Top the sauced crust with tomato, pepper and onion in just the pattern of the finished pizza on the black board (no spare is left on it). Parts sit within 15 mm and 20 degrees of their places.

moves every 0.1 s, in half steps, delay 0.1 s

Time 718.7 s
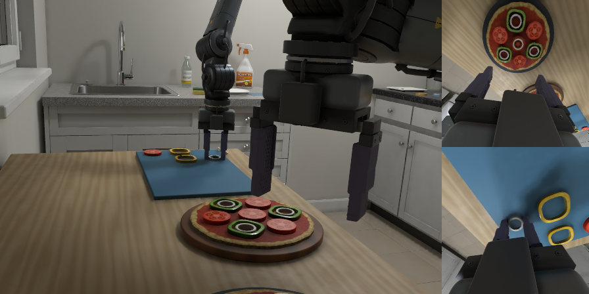C514 R499578541500600500400500498033e514442576 L524540358500600500417500556094e609506368

R500496500
R500482500
R501466496
R505452474
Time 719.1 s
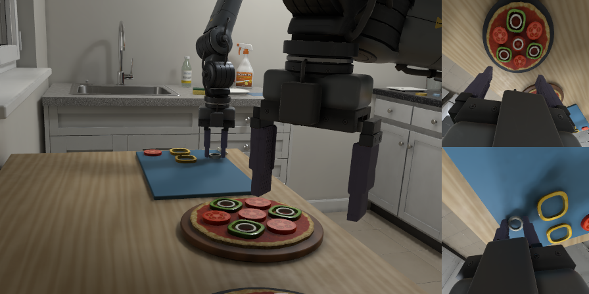C514 R499575541500600500400500498033e515441576 L524540358500600500417500556094e609506368

R508446448
R512460424
R517480406
R518492397
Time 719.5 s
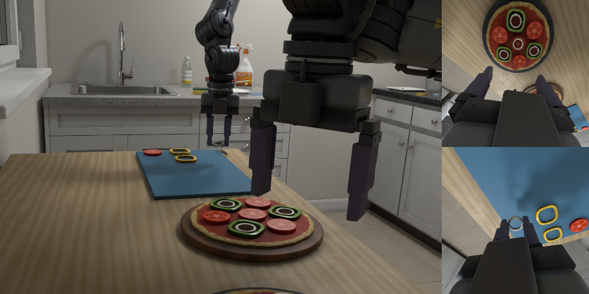C514 R501565527500600500400500498033e516439577 L524540358500600500417500556094e609506368

R518498397
R518500397e436540435
R519500399e435538427
R517500399e442542419
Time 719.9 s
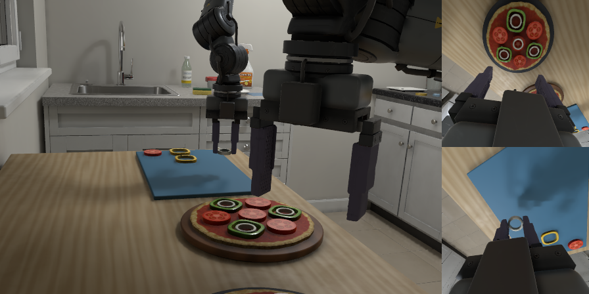C514 R505565504500600500400500498033e503447566 L524540358500600500417500556094e609505368

R517500398e446544412
R518500397e452542405
R519500399e459540401
R519502399e467540397
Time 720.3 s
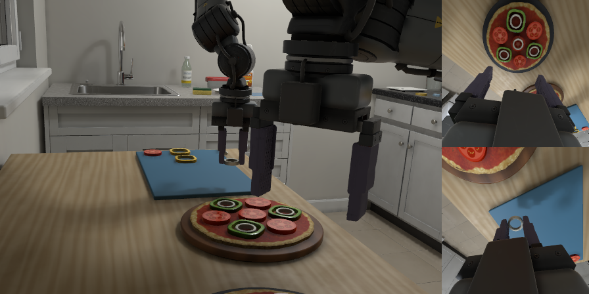C514 R509565481500600500400500498033e491456547 L524540358500600500417500556094e609505368

R517500398e474536395
R517500399e482532393
R517500399e490528393
R519500399e497524395
